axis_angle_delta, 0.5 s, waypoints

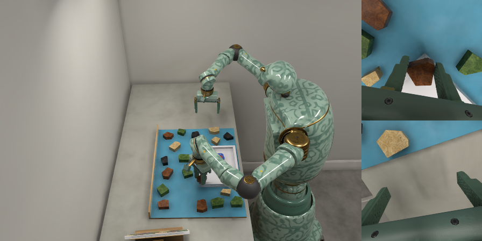R 447 -252 105, -1 0 -100, 100 -9 -1, 110. L 499 231 75, 0 0 -100, 55 -83 0, 42. Base. Camera 518 1443 1379, 4 -78 -62, -100 -2 -4

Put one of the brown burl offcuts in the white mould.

right position: 0.0 0.0 0.0
left position: -10.6 -5.8 -0.1; rotation: 0.00 0.05 1.00 9.4; gripper: 3.8
base: 0.0 0.0 0.0
